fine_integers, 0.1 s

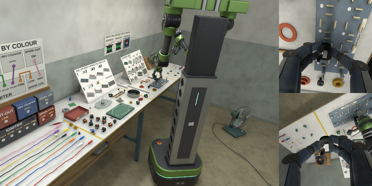R 514 -7 343, 27 3 -96, -49 86 -11, 15, tips 0 -17 144, 12 15 145, -12 15 146. L 485 166 56, 4 4 -100, -62 -78 -6, 15, tips 0 17 144, 12 -16 146, -12 -16 146. Base. Camera -1551 735 914, 88 -17 -45, -15 -99 9
51396,-747,34323,-7531,27720,-605,1514,0,-1688,14397,1152,1527,14522,-1151,1546,14564,48496,16585,5601,-29211,10151,-448,1534,0,1650,14409,1152,-1604,14574,-1152,-1584,14582,0,0,0

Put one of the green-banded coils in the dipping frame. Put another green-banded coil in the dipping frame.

51396,-733,34332,-7530,27725,-595,40,0,-835,14119,1152,667,14178,-1151,731,14290,48482,16511,4038,-29201,10143,-475,89,0,892,14131,1151,-827,14294,-1151,-985,14383,-7,-2,-1
